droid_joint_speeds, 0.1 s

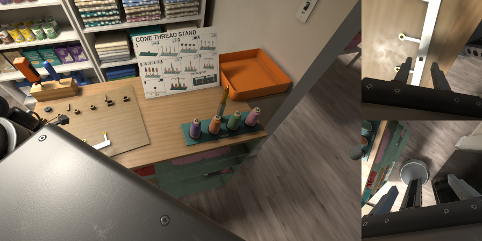R joints 142 36 -106 134 -71 40 -171, 362 -222 1269, 0 0 -100, 0 -100 0, 110. L joints 98 123 -120 126 -66 -13 -123, 148 555 929, 12 -8 -99, -56 -83 0, 42. Torso joints 838. Base. Head 29 54. Camera 114 36 1524, 51 29 -81, 49 -87 0

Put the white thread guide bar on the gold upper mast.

[0.00, 0.00, 0.00, 0.00, 0.00, 0.00, 0.01, 0.00, 0.14, -0.07, -0.44, -0.20, 0.30, -0.13, -0.18, 0.61, 0.000, 0.000, 0.000, 0.00, 0.00, 0.00]
